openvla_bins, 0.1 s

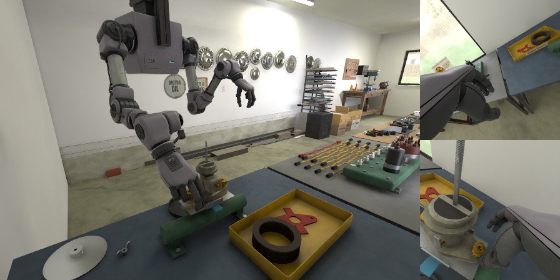R -51 161 550, 16 90 41, 63 22 -74, 60, tips 11 9 124, 24 84 125, 5 84 125, -11 40 66, -27 37 59. L 186 -189 1072, 1 96 29, -76 -19 62, 36, tips 15 -21 125, 23 -72 126, 5 -73 126, -11 -40 66, -27 -38 59. Base. Camera 466, -1 -96 -30

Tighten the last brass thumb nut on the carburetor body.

128 125 128 127 124 127 171 128 128 128 128 128 128 128 128 128 128 128 128 128 128 128 128 128 128 128 128 128 97 128 128 128 128 128 128 128 128 128 128 128 128 128 128 128 128 128 128
